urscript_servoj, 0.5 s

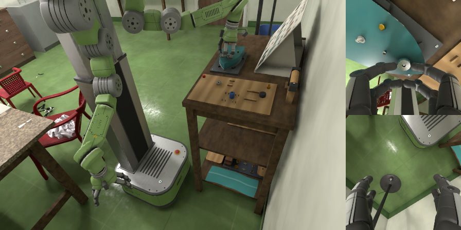R joints 68 -34 37 79 150 99 29, 175 -429 689, 0 0 -100, 60 80 0, 126, tips 18 -74 147, 18 74 147, -18 74 147, -18 -74 147. L joints 27 -23 92 33 117 154 -149, 400 350 926, -19 -12 -98, 53 -85 1, 25, tips 18 21 131, 18 -20 132, -18 -9 128, -18 8 128. Torso joints 737. Base. Camera 692 -651 1483, -42 61 -67, 88 45 -14
servoj([1.1832, -0.5867, 0.6440, 1.3807, 2.6113, 1.7294, 0.5056]) # right
rq_move(0) # right
set_thumb([0.018, -0.074, 0.147]) # right
set_index([0.018, 0.074, 0.147]) # right
set_middle([-0.018, 0.074, 0.147]) # right
set_ring([-0.018, -0.074, 0.147]) # right
servoj([0.4631, -0.4024, 1.6044, 0.5831, 2.0365, 2.6828, -2.6059]) # left
rq_move(205) # left
set_thumb([0.018, 0.021, 0.131]) # left
set_index([0.018, -0.020, 0.132]) # left
set_middle([-0.018, -0.009, 0.128]) # left
set_ring([-0.018, 0.008, 0.128]) # left
set_torso([0.737])
set_base([0.000, 0.000, 0.0000])

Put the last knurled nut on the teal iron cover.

servoj([0.4617, -0.3859, 1.6386, 0.5413, 2.0159, 2.7066, -2.6241]) # left
rq_move(195) # left
set_thumb([0.018, 0.022, 0.131]) # left
set_index([0.018, -0.023, 0.130]) # left
set_middle([-0.018, -0.023, 0.130]) # left
set_ring([-0.018, 0.023, 0.130]) # left
set_base([0.000, 0.000, 0.0001])
